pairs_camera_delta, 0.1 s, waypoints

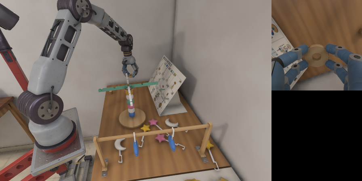R -36 -121 1035, 13 85 51, -93 -8 36, 34, tips 19 -24 146, 18 25 146, -18 26 146, -18 -26 146. Base. Camera 1382, -8 -84 -53

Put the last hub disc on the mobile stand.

position x=+2 y=-24 z=-89 rotation rx=-0.4 ry=-5.3 rz=-0.3 grip=-15 thumb thumb_x=+0 thumb_y=+5 thumb_z=-2 index index_x=+0 index_y=-8 index_z=-2 middle middle_x=+0 middle_y=-9 middle_z=-2 ring ring_x=+0 ring_y=+8 ring_z=-2 | base forward=+0 left=+0 turn_left=+0.0
